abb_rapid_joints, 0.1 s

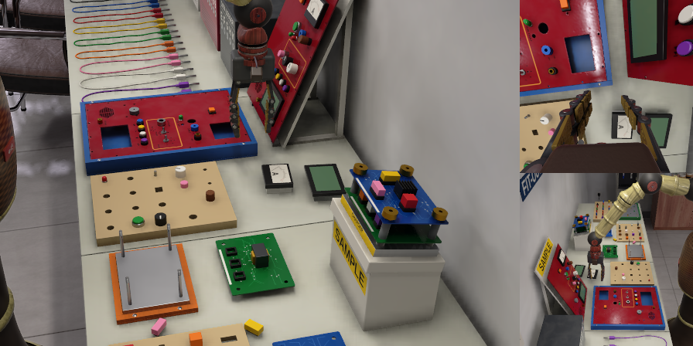R joints -18 56 14 74 1 36 -83, 688 216 918, 0 1 -100, 98 18 0, 60. Torso joints 414. Base. Camera 736 -1279 1744, -2 84 -54, 100 3 1
MoveAbsJ [-17.9,55.5,14.2,74.2,0.9,35.8,-83.2], vmax, fine, tool0;
g_MoveTo 59.9;
Set_torso [413.7];
Set_base [0.0,0.0,0.0];

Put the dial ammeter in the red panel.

MoveAbsJ [-13.7,57.8,13.4,71.2,0.2,37.1,-85.2], vmax, fine, tool0;
g_MoveTo 68.9;
Set_base [-0.1,-0.1,0.0];
